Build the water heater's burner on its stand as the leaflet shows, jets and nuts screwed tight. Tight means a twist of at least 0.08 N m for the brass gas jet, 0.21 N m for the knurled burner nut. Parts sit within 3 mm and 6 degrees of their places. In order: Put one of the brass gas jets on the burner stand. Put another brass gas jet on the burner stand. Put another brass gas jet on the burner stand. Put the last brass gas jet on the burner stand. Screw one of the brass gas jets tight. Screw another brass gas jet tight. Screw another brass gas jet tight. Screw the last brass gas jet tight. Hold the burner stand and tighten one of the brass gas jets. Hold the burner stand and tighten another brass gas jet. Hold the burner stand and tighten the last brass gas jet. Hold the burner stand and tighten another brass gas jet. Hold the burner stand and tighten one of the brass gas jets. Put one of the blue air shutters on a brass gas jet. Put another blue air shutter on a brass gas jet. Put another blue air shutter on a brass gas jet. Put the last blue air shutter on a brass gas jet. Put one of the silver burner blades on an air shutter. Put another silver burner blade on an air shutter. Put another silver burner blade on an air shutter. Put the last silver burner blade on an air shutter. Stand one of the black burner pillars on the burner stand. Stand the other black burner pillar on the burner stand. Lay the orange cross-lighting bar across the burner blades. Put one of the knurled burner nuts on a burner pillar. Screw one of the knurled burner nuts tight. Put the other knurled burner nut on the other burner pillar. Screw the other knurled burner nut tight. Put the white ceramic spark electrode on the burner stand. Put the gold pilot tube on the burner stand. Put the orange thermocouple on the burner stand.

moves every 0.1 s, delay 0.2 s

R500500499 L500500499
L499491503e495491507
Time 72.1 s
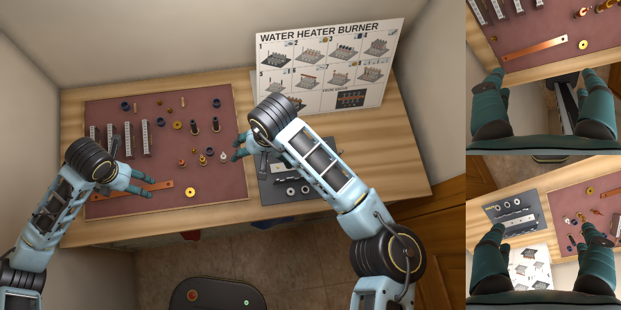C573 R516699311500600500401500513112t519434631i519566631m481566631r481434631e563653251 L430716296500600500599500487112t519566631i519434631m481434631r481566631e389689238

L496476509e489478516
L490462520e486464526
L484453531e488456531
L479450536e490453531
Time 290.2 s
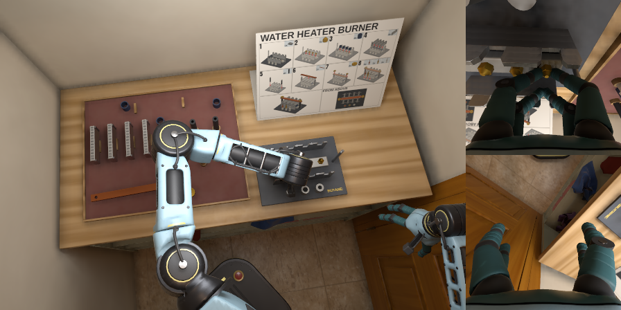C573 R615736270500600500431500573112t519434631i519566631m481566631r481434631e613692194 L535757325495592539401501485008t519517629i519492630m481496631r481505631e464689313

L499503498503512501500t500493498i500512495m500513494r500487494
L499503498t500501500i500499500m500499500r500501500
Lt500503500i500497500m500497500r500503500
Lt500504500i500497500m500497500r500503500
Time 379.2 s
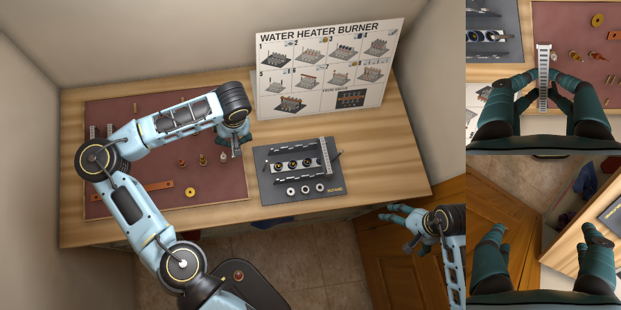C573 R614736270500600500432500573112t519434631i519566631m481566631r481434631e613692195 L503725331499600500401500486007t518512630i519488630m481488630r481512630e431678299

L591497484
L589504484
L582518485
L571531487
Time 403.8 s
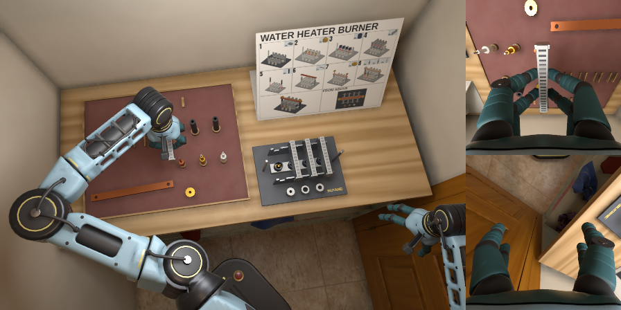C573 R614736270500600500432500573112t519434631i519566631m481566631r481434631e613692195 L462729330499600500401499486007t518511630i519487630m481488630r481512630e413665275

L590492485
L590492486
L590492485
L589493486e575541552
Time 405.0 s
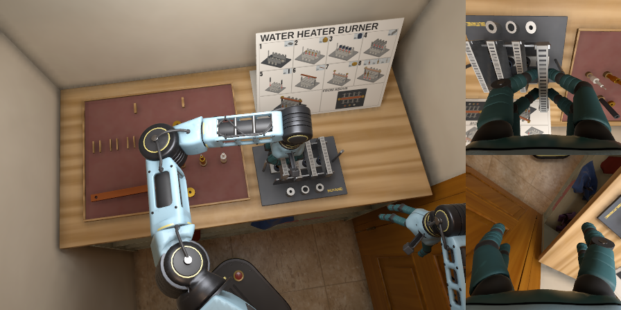C573 R615737270500600500432500573112t519434631i519566631m481566631r481434631e613692194 L534735320499600499401499486007t518511630i519487630m481488630r481512630e460693312

hold
hold
hold
hold
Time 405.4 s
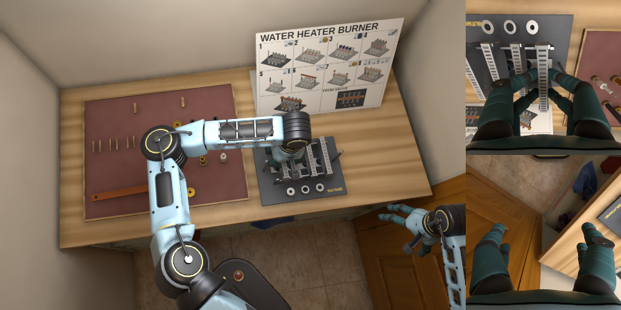C573 R615736270500600500432500573112t519434631i519566631m481566631r481434631e613692194 L534738320500600500401500486007t518511630i519487630m481488630r481512630e459693311

hold
L499501500
hold
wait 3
L500508499501501499500
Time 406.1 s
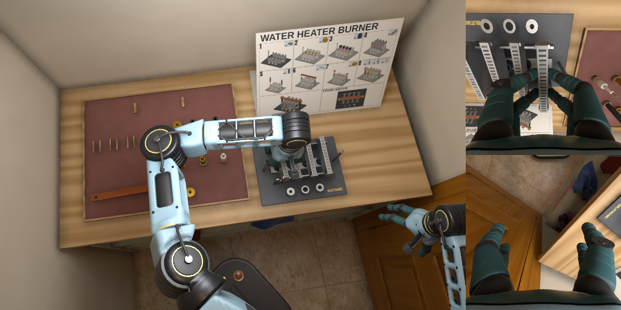C573 R615736270500600500431500573112t519434631i519566631m481566631r481434631e613692194 L534738321500600500401500486007t518511630i519487630m481488630r481512630e459693311

L500517499501502498500
L499523499
L499523499
L499516499
hold
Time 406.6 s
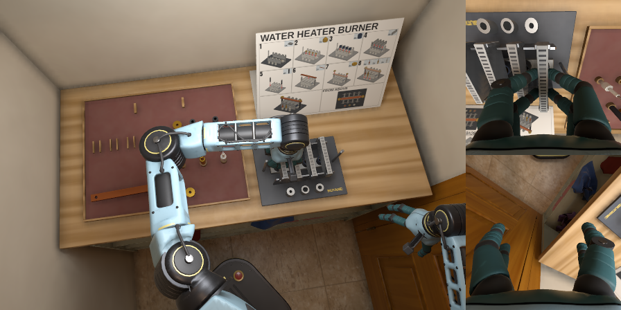C573 R615736270500600500431500573112t519434631i519566631m481566631r481434631e613692194 L534743321501600500401501488007t518511630i519487630m481488630r481512630e458695311

hold
hold
hold
L500501499t500492497i500515494m500515493r500486494
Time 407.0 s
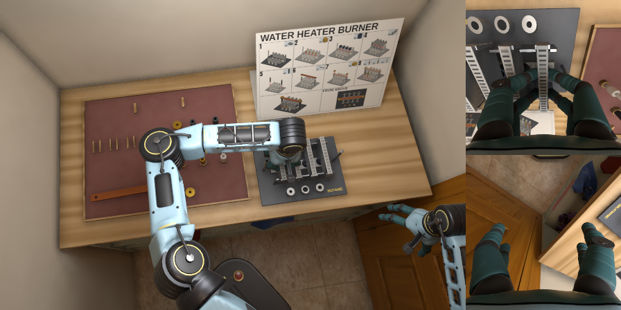C573 R615736270500600500432500573112t519434631i519566631m481566631r481434631e613692194 L534746321501600501401502488008t518512630i519487630m481488630r481512630e458695311

Lt500499500i500499500m500499500r500499500
Lt500502500i500498500m500498500r500502500
Lt500503500i500497500m500497500r500503500
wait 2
Li500500499
L499500499t500501500i500499500m500498500r500501500
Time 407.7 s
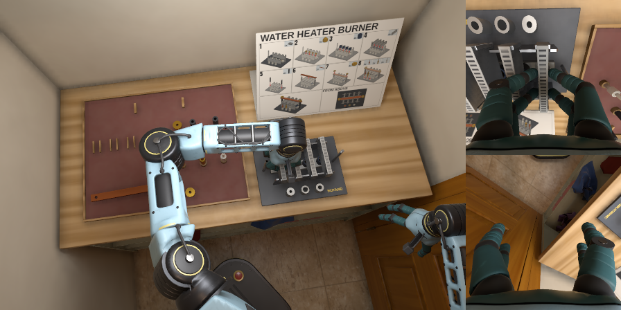C573 R615736270500600500431500573112t519434631i519566631m481566631r481434631e613692194 L534747321501600501401502488015t518515630i519484630m481485631r481516630e458695311

L499496499t500502500m500497500r500502500
L499488499t500503500i500498501
L500482499t500502501r500502501
L500480499
L499484499
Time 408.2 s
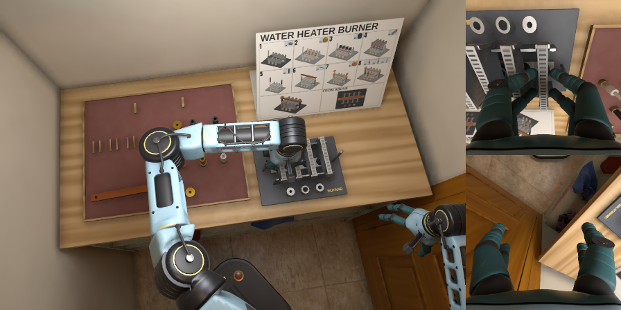C573 R615736270500600500432500573112t519434631i519566631m481566631r481434631e613692194 L534744321502600501401502488019t518518630i519483631m481482631r481518631e458694311

hold
hold
hold
L500500499
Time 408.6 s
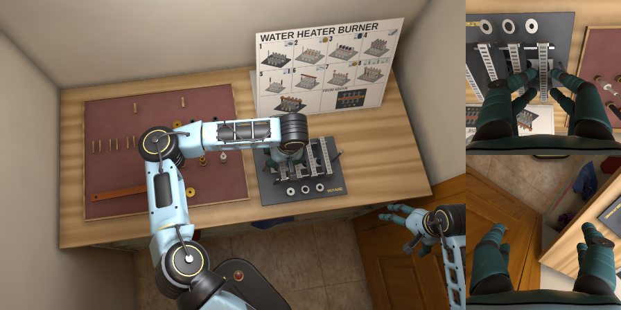C573 R615736270500600500432500573112t519434631i519566631m481566631r481434631e613692194 L534740321502600501401502488019t518518631i519482631m481482631r481519631e458694311

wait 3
L492486506500502500500t500503500i500497501m500497501r500502500
L482473514500503500500
L465469528500505500500i500497500
L451476539500507500500m500499500
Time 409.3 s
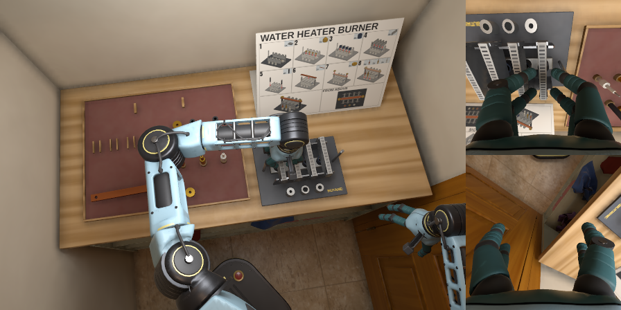C573 R615737270500600500432500573112t519434631i519566631m481566631r481434631e613692194 L533737321501600500401502489022t518520631i519481631m481481631r481520631e458693311

L441488548500509501500
L437498552500510501500
L436505553500510501500
L436509553501509501500
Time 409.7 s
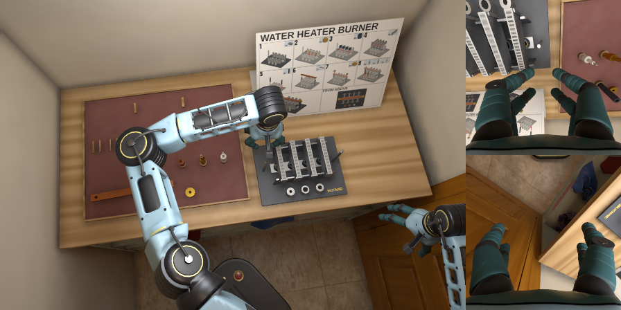C573 R614736270500600500431500573112t519434631i519566631m481566631r481434631e613692194 L515730336502600500400502498026t518521631i519479631m481479631r481521631e444686307

L439512550501509501500
L444514545501508501500
L455517536501507501500
L466518526501505501500
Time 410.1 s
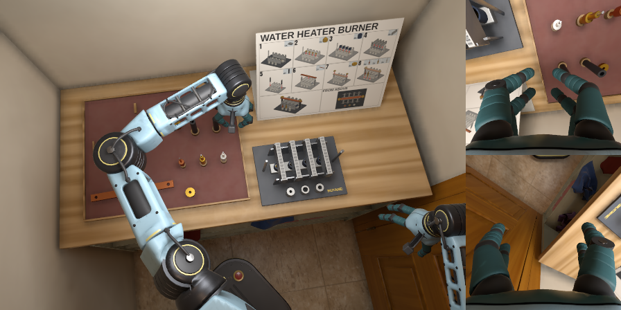C573 R614736270500600500432500573112t519434631i519566631m481566631r481434631e613692194 L495733353501600500400501509026t518521631i519479631m481479631r481521631e436683303

L480514515
L490508507
hold
hold
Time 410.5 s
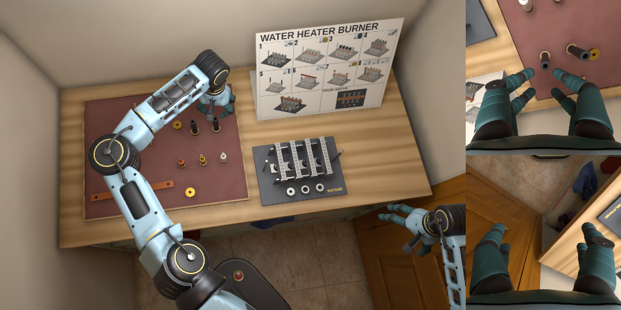C573 R614736270500600500432500573112t519434631i519566631m481566631r481434631e613692194 L486738360501600500401501513026t518521631i519479631m481479631r481521631e435682302

hold
hold
hold
L501500498
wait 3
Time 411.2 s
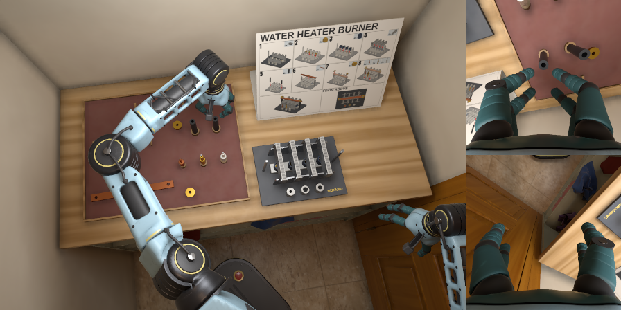C573 R614736270500600500431500573112t519434631i519566631m481566631r481434631e613692194 L486738360500600500401500513026t518521631i519479631m481479631r481521631e435682302

hold
L499512498
L499523497500500501500
L499529497
L499527498
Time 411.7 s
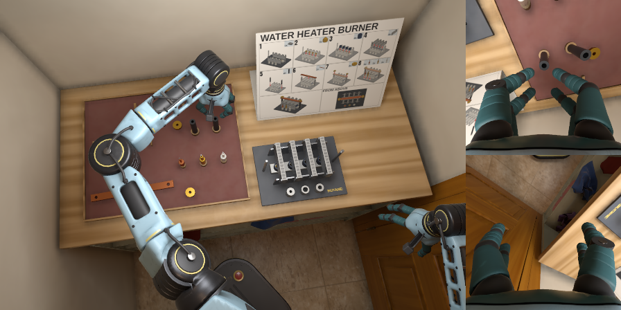C573 R614736270500600500431500573112t519434631i519566631m481566631r481434631e613692194 L486740360500600500401500513026t518521631i519479631m481479631r481521631e435682302

L499518499
hold
hold
L500501499t500495500i500505500m500505500r500494500
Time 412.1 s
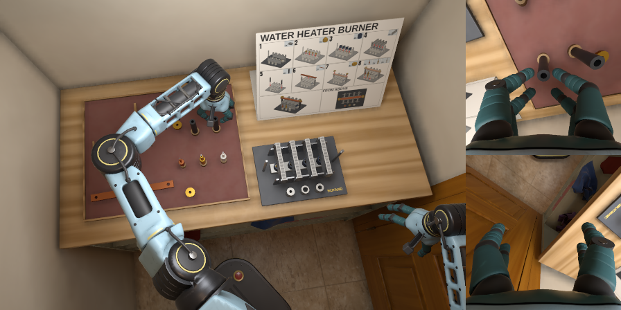C573 R614736270500600500431500573112t519434631i519566631m481566631r481434631e613692194 L486748359500600500401500513026t518521631i519479631m481479631r481521631e436684303

hold
Lt500495500i500505500m500505500r500494500
Lt500495500i500505500m500505500r500494500
Lt500495500i500505500m500505500r500494500
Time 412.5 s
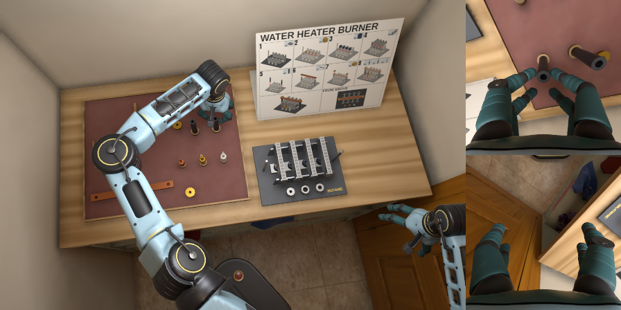C573 R614736270500600500432500573112t519434631i519566631m481566631r481434631e613692194 L486748359500600500401500513017t518516631i519483631m481484631r481516631e436684303

Lt500499500i500499500m500505500r500494500
Lm500505500r500494500
Lt500501499i500500499m500505500r500494500
Lm500505500
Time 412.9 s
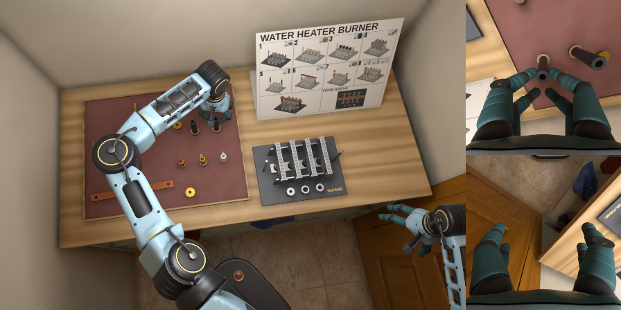C573 R614736270500600500431500573112t519434631i519566631m481566631r481434631e613692194 L486748359500600500401500513015t518515632i519483632m481488631r481510631e436684303

Lt500499500r500499500
Lt500495498i500506498m500505497r500495497
Lt500492497i500511496m500509495r500490494
Lt500492497i500512496m500510494r500488494
Lm500510495
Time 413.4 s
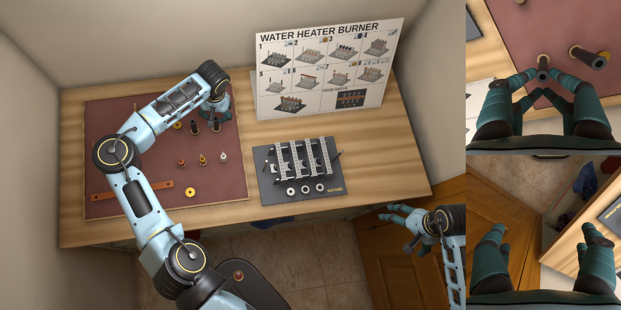C573 R614736270500600500431500573112t519434631i519566631m481566631r481434631e613692194 L486748359500600500401500513015t518514631i519483631m481493631r481506632e436684303

Lr500490495
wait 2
L502484498500501500500
L507467496500504500500
L525453491500513500500
L544451484500523500500e521502513
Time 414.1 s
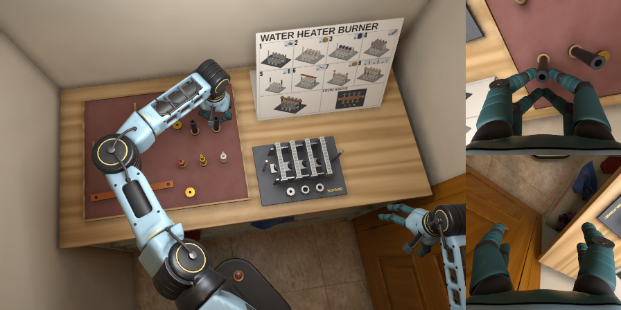C573 R614736270500600500432500573112t519434631i519566631m481566631r481434631e613692194 L487744359500600500401500514013t518513630i519484631m481493630r481505630e436683303

L564457478500533500500
L575464475500539500500
L580472472500542500500
L582477470500543500500
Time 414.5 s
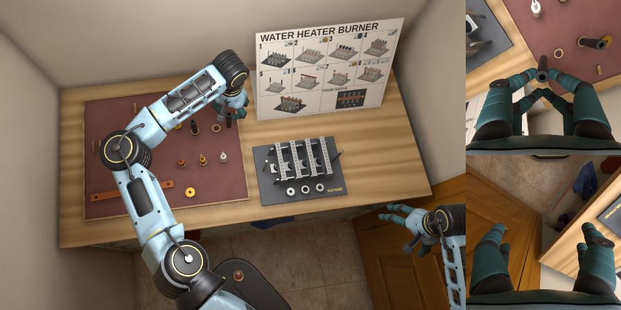C573 R614736270500600500432500573112t519434631i519566631m481566631r481434631e613692194 L504730354500600500410500544012t518513630i519484631m481493630r481505630e444685307

L583481468500544500500
L583484468500544500500
L583485467500545500500e572496506
L583485466500545499500e572492500
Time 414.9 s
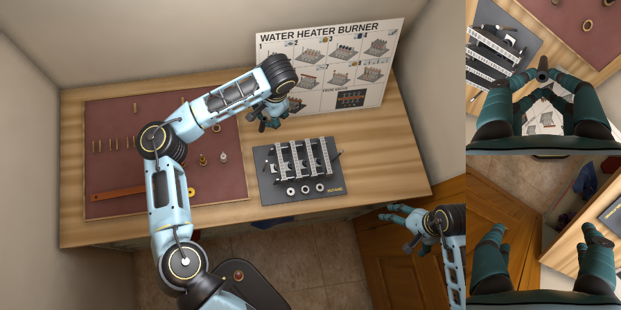C573 R614736270500600500432500573112t519434631i519566631m481566631r481434631e613692194 L527723346499600500436500577012t518513630i519484631m481493630r481505630e459688312

L582485465500546499500e571481495
L581486465500546499500
L578489466500544499500
L573492469501542499500
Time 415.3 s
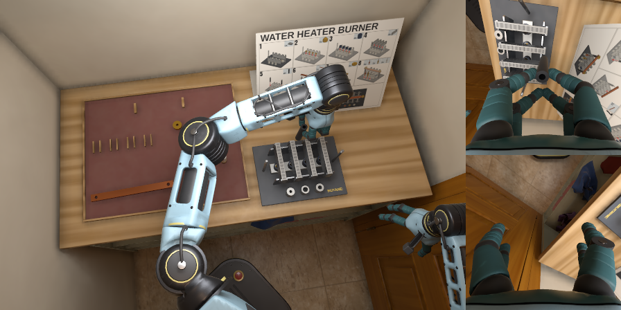C573 R615737270500600500432500573112t519434631i519566631m481566631r481434631e613692194 L555719336499600499482501598012t518513630i519484631m481493630r481505630e482686313

L561499474501535499500
L546504480501527498500
L527506487501516498500
hold
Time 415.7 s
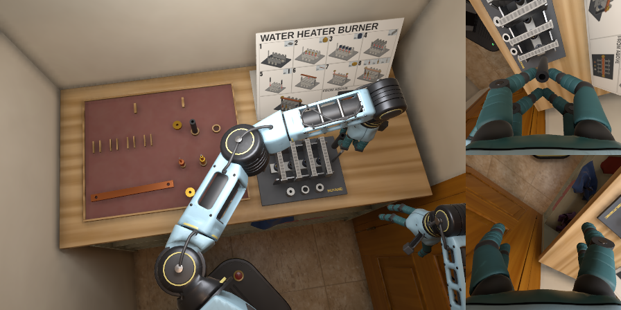C573 R615737270500600500432500573112t519434631i519566631m481566631r481434631e613692194 L578716327499600499528501596012t518513630i519484631m481493630r481505630e505680307

L503502498
hold
L500501500500500500500
hold
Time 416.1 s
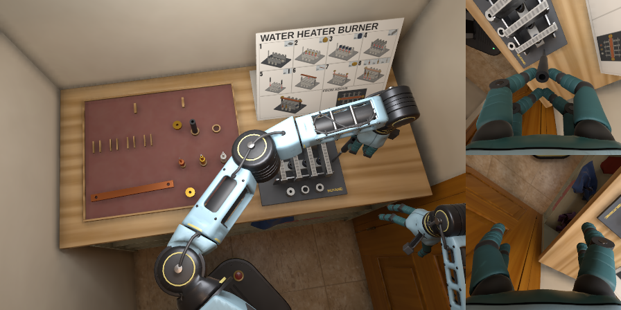C573 R615736270500600500431500573112t519434631i519566631m481566631r481434631e613692194 L583717325500600500537500593012t518513630i519484631m481493630r481505630e511680303

hold
hold
Lt500494498i500512495
hold
hold
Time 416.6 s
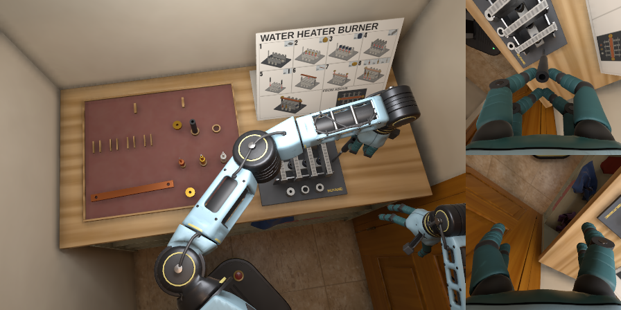C573 R615737270500600500432500573112t519434631i519566631m481566631r481434631e613692194 L583717325500600500537500593012t518513630i519484631m481493630r481505630e512679303

L498500499
hold
hold
hold
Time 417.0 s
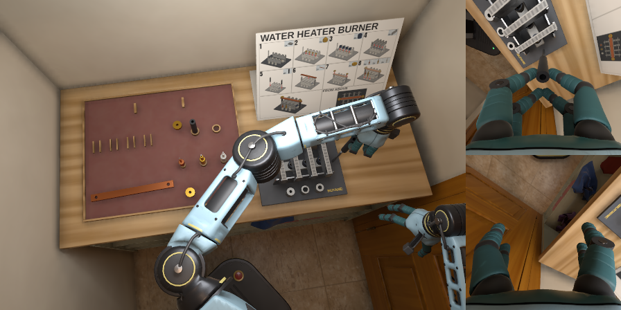C573 R615736270500600500431500573112t519434631i519566631m481566631r481434631e613692194 L583717325500600500537500593012t518514631i519485630m481493630r481505630e512680303

L499501500
hold
hold
L500505500
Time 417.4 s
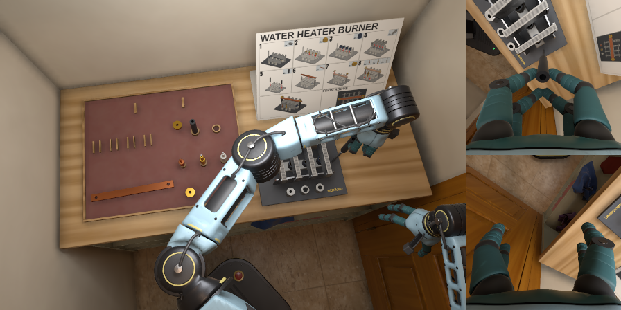C573 R615736270500600500432500573112t519434631i519566631m481566631r481434631e613692194 L583718325500600500537500593012t518514631i519485630m481493630r481505630e511680303

L500511500500500501500
L500514500
L500514499
L500510499
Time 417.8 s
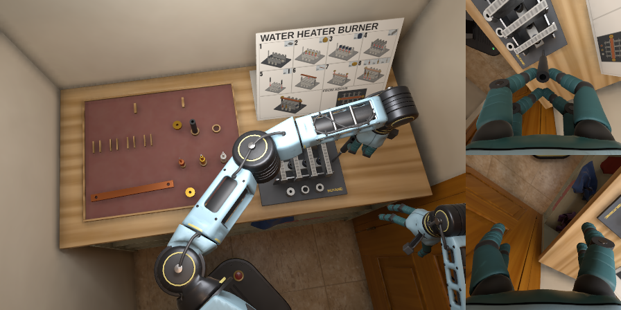C573 R615736270500600500432500573112t519434631i519566631m481566631r481434631e613692194 L583719325499600500537500593012t518514631i519485630m481493630r481505630e512680303

hold
hold
L499501499
hold
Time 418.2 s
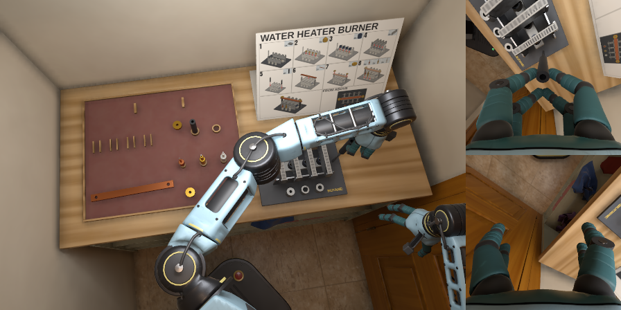C573 R615736270500600500431500573112t519434631i519566631m481566631r481434631e613692194 L583722325499600500537501593012t518514631i519485630m481493630r481505630e512682303

hold
L499513499
L499526499
L499540499
L499547499
L500548499e498517499
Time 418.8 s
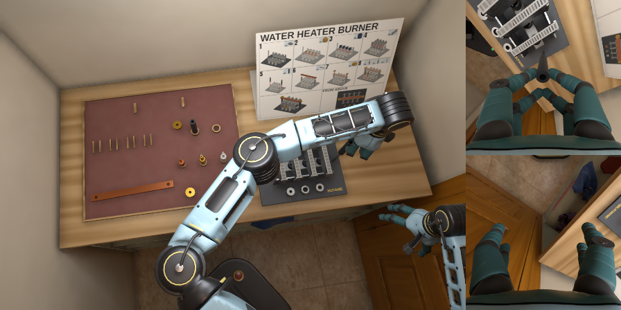C573 R615736270500600500432500573112t519434631i519566631m481566631r481434631e613692194 L583727325499600500537501593012t518514631i519485630m481493630r481505630e511685303

L500545499e499515498
L500536499e500513497
L499526499
L499515499
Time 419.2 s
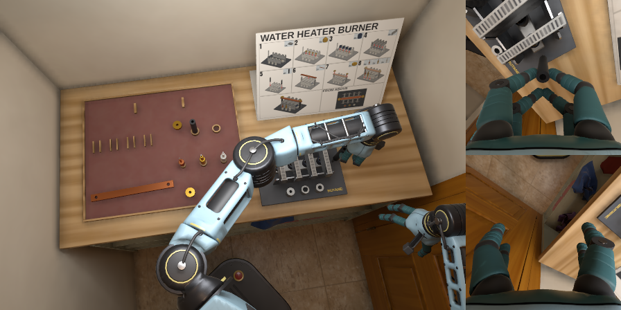C573 R615736270500600500432500573112t519434631i519566631m481566631r481434631e613692194 L583742325499600500537501593012t518514631i519485630m481493630r481505630e511690302

hold
hold
hold
Lt500495499i500509497m500507497r500492497
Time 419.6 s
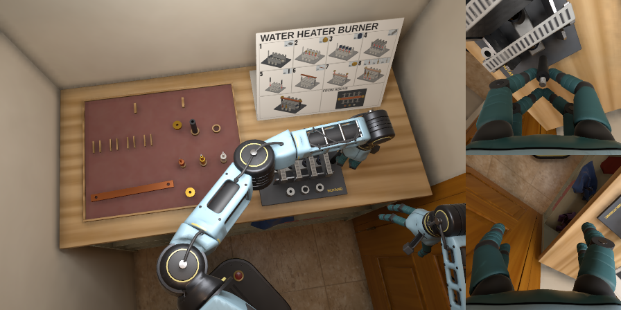C573 R615737270500600500432500573112t519434631i519566631m481566631r481434631e613692194 L583747325499600500537501593012t518514631i519485630m481493630r481505630e511692302

Lt500498500i500503499m500502499r500497499
Lt500501500i500499500m500499500r500501500
Lt500503500i500497500m500497500r500503500
Lt500505500i500495500m500495500r500505500
Lt500507500i500493500m500490500r500513500
Lt500503500i500496500m500491500
Li500501500m500493500r500509500
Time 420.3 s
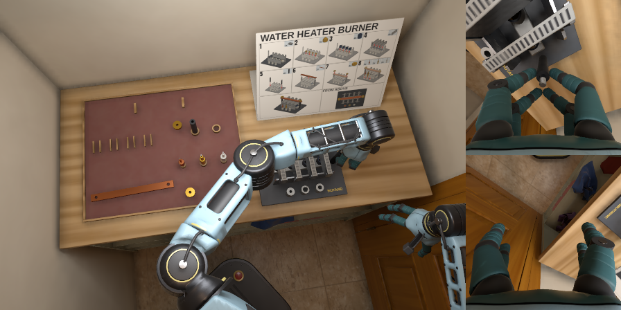C573 R615736270500600500432500573112t519434631i519566631m481566631r481434631e613692194 L583747325499600500537501593021t518518631i519481631m481489631r481509631e511692302

L499498499i500502500
L499486499
L499472499
L499465499
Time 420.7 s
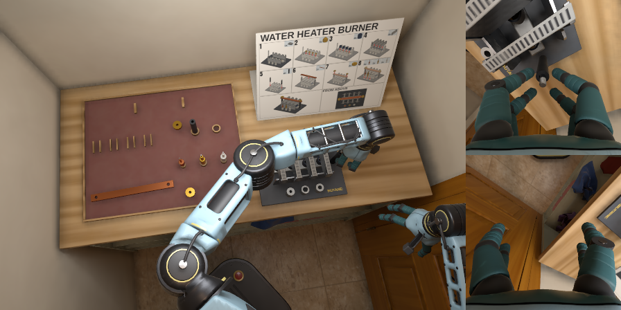C573 R615736270500600500431500573112t519434631i519566631m481566631r481434631e613692194 L583747325499600500537501593025t518520631i519479631m481481631r481519631e511692302

L499467499
L500478499
hold
hold
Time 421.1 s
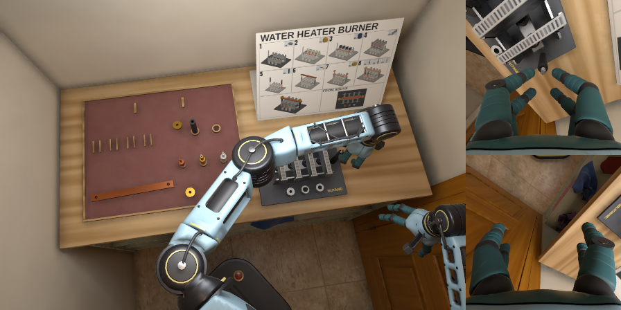C573 R615736270500600500431500573112t519434631i519566631m481566631r481434631e613692194 L583738325499600500537500593024t518520631i519480631m481480631r481520631e511689303

L499500499
hold
hold
L485491504500492500500t500501500i500499500m500499500r500501500
L469483510500482500500
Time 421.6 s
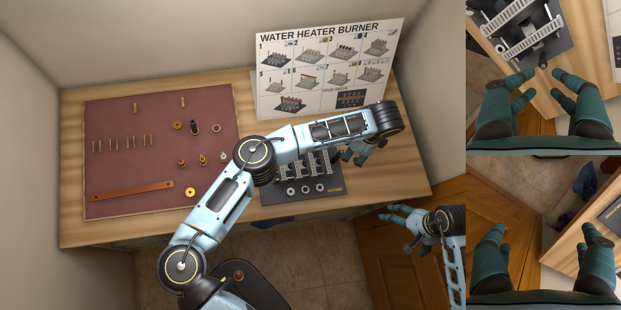C573 R615736270500600500431500573112t519434631i519566631m481566631r481434631e613692194 L583735325499600500537501593024t518520631i519480631m481480631r481520631e511687303

L447481517500470500500
L432486522500462500500e436502527
L423494525500457500500
L419499526500456500500
